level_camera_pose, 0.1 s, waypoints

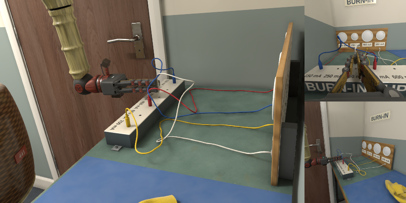R -36 320 909, 93 -1 -37, -37 0 -93, 11. Base. Camera 411, -5 39 92, 99 12 0
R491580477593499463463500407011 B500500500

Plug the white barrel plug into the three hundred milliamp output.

R491581477593499463463500407000
